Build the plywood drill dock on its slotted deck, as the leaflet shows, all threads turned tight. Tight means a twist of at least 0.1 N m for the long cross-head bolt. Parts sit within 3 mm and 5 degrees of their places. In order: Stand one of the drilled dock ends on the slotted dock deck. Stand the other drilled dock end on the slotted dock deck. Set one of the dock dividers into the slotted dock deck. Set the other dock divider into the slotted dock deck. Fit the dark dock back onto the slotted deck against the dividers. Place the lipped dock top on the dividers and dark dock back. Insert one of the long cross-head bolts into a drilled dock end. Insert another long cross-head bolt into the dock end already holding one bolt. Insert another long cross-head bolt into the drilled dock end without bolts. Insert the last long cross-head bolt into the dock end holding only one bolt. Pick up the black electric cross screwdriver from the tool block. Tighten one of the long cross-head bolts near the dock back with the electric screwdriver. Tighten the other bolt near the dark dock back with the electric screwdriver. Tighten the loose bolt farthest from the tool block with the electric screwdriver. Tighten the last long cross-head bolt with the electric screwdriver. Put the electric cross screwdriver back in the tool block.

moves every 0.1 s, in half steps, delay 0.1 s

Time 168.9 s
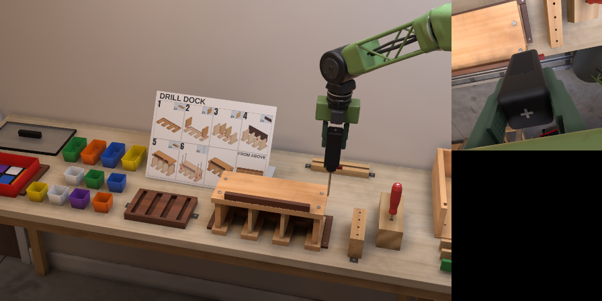C531 R576720617500600500598500480041e639602538

R590516539
R592516541500502500500
R594516542
R594516540500502498500
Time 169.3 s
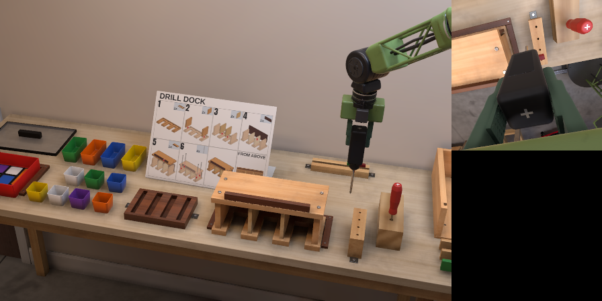C531 R595724626499600499598501479041e647602542

R592516539500502498500
R590516541
R590520541500502500500
R579528534
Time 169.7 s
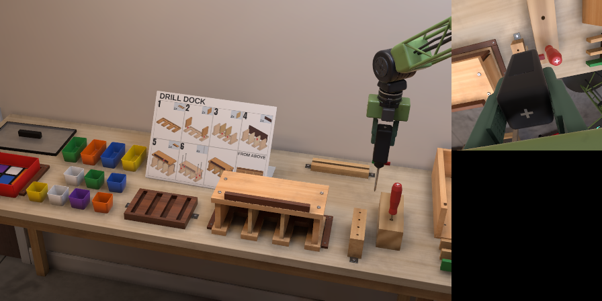C531 R617729636500600499597500477041e657602549

R564540527500502498500
R539550518
R520554510
R507540504
